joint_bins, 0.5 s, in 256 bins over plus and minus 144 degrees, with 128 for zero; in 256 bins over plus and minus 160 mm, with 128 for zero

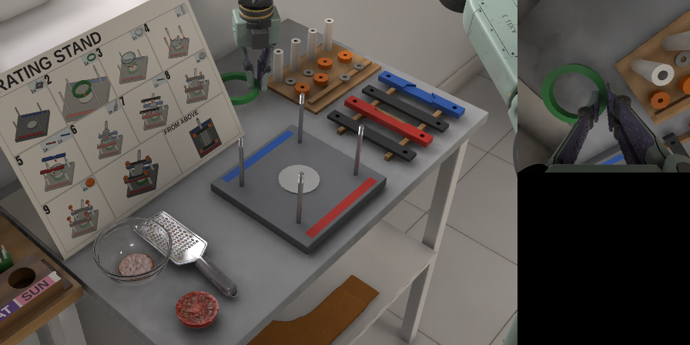R joints 22 108 -98 78 -71 86 75, 796 177 48, 0 0 -100, -35 -94 0, 10. Torso joints 583. Base. Camera -204 772 882, 63 -38 -68, -51 -86 0

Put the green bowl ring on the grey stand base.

126 135 132 120 133 137 125 1 128 128 128 128
